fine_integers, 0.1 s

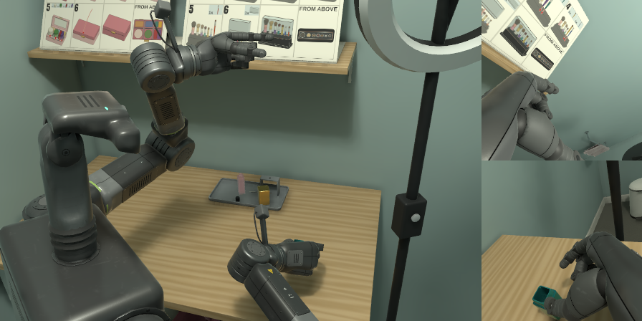R 539 32 890, 60 58 -54, 69 -72 0, 30, tips 15 16 125, 15 78 125, 6 43 74, -10 40 66, -21 39 60. L 488 101 1380, 69 -73 0, -73 -69 1, 72, tips 15 12 123, 15 -106 124, 6 -44 75, -10 -40 66, -21 -39 60. Base. Camera -54 -581 1616, 49 72 -49, 81 -59 -5
53918,3246,89006,-23039,-9245,-12508,2978,1494,1569,12463,1478,7751,12526,634,4342,7446,-957,3990,6614,-2124,3929,5968,48793,10107,137986,17413,-7424,17331,7209,1512,1230,12298,1534,-10554,12376,632,-4402,7483,-973,-4034,6617,-2119,-3872,5952,0,0,0

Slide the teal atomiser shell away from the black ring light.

53446,4338,89751,-22892,-8881,-13093,3021,1456,1614,12438,1449,7806,12560,634,4334,7446,-960,3995,6667,-2093,3925,5898,48783,10117,137987,17407,-7451,17346,7183,1503,1195,12310,1559,-10565,12421,631,-4401,7471,-979,-4052,6623,-2055,-3858,5941,16,0,-3
